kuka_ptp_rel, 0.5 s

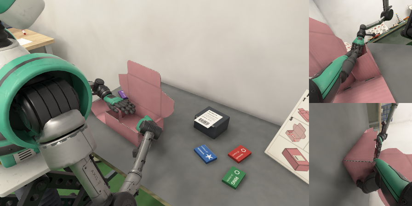R joints 1 31 -25 108 50 -43 -84, 449 -101 809, 65 1 -76, 0 100 1, 10, tips 13 36 122, 21 58 124, 4 63 124, -12 58 121, -27 62 109. L joints 33 34 -48 62 124 -71 -96, 427 102 791, -13 -55 -82, -8 83 -55, 27, tips 49 -106 74, 26 -143 97, 4 -153 102, -18 -145 98, -40 -125 82. Torso joints 315. Base. Camera -119 -643 1510, 61 56 -56, 68 -73 0

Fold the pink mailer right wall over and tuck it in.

R: PTP_REL {A1 0.01, A2 -0.01, A3 -0.08, A4 -0.21, A5 0.12, A6 0.19, A7 -0.18}
R: GRIP(0.0)
R: SET_thumb({thumb_x 0.0, thumb_y 1.6, thumb_z 0.8})
R: SET_index({index_x 0.0, index_y -0.8, index_z 0.6})
R: SET_middle({middle_x 0.0, middle_y -1.0, middle_z -0.1})
R: SET_little({little_x -0.1, little_y -3.0, little_z 0.0})
L: PTP_REL {A1 -0.02, A2 0.03, A3 0.00, A4 0.10, A5 -0.01, A6 0.04, A7 0.04}
L: GRIP(28.1)
L: SET_thumb({thumb_x 0.6, thumb_y 0.8, thumb_z 1.1})
L: SET_little({little_x 0.1, little_y 1.6, little_z 2.7})
